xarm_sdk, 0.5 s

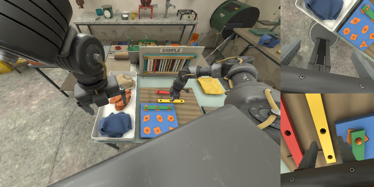R 435 -460 87, 1 3 -100, -92 38 0, 43. L 316 18 480, 0 0 -100, 0 -100 0, 110. Camera 117 -29 789, 54 -22 -81, -38 -93 0
right.set_servo_cartesian([434.5, -460.3, 87.1, 179.8, 1.9, -112.4])
right.set_gripper_position(329)
left.set_servo_cartesian([316.1, 18.2, 480.3, -180.0, 0.0, 0.1])
left.set_gripper_position(850)

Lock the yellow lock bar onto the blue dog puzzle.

right.set_servo_cartesian([437.0, -477.6, 81.2, 180.0, 1.7, -112.4])
left.set_servo_cartesian([316.6, 19.3, 480.2, -180.0, 0.0, 0.1])
